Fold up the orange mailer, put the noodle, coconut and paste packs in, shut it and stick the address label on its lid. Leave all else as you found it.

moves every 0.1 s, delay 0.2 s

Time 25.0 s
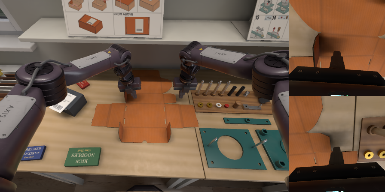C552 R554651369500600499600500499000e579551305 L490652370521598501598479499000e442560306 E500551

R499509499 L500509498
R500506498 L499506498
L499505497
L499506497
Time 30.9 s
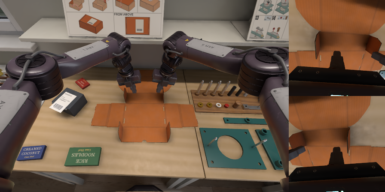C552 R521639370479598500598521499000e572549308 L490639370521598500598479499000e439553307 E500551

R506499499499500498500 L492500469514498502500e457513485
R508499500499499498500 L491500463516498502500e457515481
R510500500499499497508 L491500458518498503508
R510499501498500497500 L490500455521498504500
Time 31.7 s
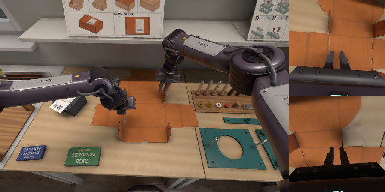C552 R528639372486599496599514499016e566549308 L482639341511588546599489498017e403560293 E500551

R509499501499500497500 L491499460519498504500
R507500499 L494499472513499503500
R504500498500500499500 L497499484508499502500
L499499494
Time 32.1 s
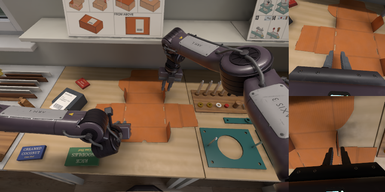C552 R532639374491599493600509499021e560550309 L477639321504569572600495499021e400566288 E500551

hold
R501499497
hold
hold
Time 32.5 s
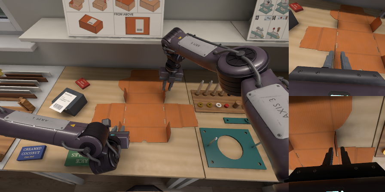C552 R533639374492599493600508499021e559550308 L476639317502564577600497500021e401567289 E500551

hold
R502499496
R503499495
hold
hold
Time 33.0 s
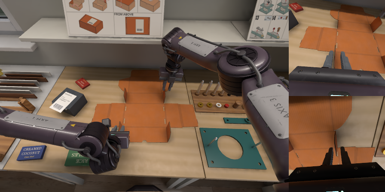C552 R533639374492599493600508499021e560550308 L476639317502564576600497500021e401567289 E500551

hold
R497505497500499498500 L501504500
R495511497500499497496 L500509502500500500496
R495515497 L499512503
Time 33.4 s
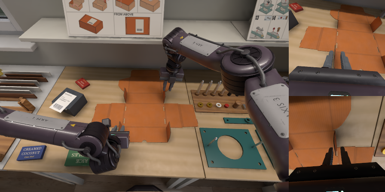C552 R533639373492599493600508499021e561549308 L476639317502564576600497500021e401567289 E500551

R498516497500500499494 L500513503500500500494
R500514496 L501511503
R500510496500500499494 L501508501500499500495
R501504496
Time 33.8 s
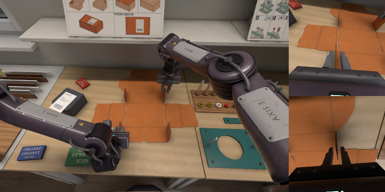C552 R532645373495600493600505500017e554554308 L476644319503564577600497499015e409559296 E500551

R500500495500500500497 L500500499500500500497
hold
R502499497500500500497 L502499499500500500497
hold
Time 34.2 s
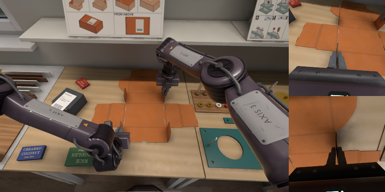C552 R531648373496600493600504500007e552556308 L475647319502564577600496500003e412558298 E500551

R501500496501500500500 L501499499499500500500
R500500494504500499500 L502498502492501502504
R500498493507500498497 L504496506484501504500e478523482
R499498492509500497500 L503496510479501504500e490515489
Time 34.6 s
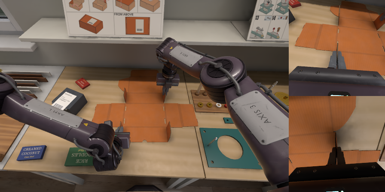C552 R531648373496600493600504500002e553556308 L476646320502565576600496500002e412558298 E500551

R499498493509500497500 L503496512475501504500e503496502
R499498493510500498504 L503497514474501505500e510480512
R499498492512500498500 L503497515477501504500e516473514
R498498492513500497500 L503499518486502503500e515478511
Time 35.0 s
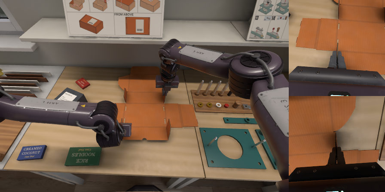C552 R531647372501600507600499499002e568552309 L476645324499585553600503498002e407563295 E500551

R498498491514500497500 L504500520496503501500e510488506
R496498487518500496500 L504503521501504500500e507497503
R493499482522500496500 L505506522503504499500e502502502
R493501480518501496500 L505510521503505498504
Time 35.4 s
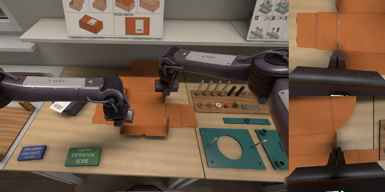C552 R531646370507596528600494496003e578550306 L477645330495595531599508492003e412554299 E500551

R493503479510502497500 L506513520502505496500
R492506478504504498500 L505516518501503495500e496512497
R492510477500505500504 L504517514501501494500e496514496
R493513478497506502500 L504517511501500494500e495513496
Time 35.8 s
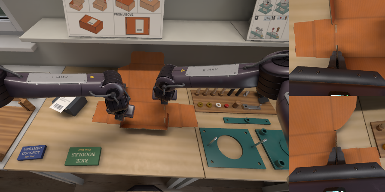C552 R530645365515583554599489488003e581550306 L478646339497595532598508484003e412554300 E500551

R493515479496506503500 L504517508501500494500
R494517482497503504500 L504517506501499494500
R496518484498501506500 L503516504500499495500
R497518486498500507500 L503514501500500496500
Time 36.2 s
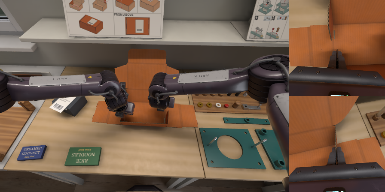C552 R529648358521581554597490476003e577554307 L478651345503595532598503482004e411558299 E500551

R497518489497499506500 L504512499500500496500
R497516491497498505500
R497514493497498504500
R498513495498498503500
